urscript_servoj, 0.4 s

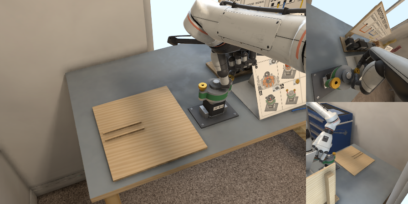R joints 8 3 102 -65 81 40, 542 -203 122, -22 -13 -97, 46 -89 1, 10, tips 22 44 155, 25 87 155, 9 64 89, -14 60 80, -31 60 72. Torso joints 300. Camera 107 315 635, 65 -35 -67, -53 -85 -7
servoj([0.1316, 0.0453, 1.7749, -1.1331, 1.4172, 0.7048])
rq_move(236)
set_thumb([0.022, 0.044, 0.155])
set_index([0.025, 0.087, 0.155])
set_middle([0.009, 0.064, 0.089])
set_ring([-0.014, 0.060, 0.080])
set_little([-0.031, 0.060, 0.072])
set_torso([0.300])

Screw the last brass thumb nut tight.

servoj([0.1329, 0.0450, 1.7746, -1.1322, 1.4191, 0.7058])
rq_move(228)
set_thumb([0.023, 0.041, 0.154])
set_index([0.025, 0.089, 0.155])
set_middle([0.009, 0.063, 0.092])
set_ring([-0.014, 0.059, 0.082])
set_little([-0.031, 0.059, 0.074])
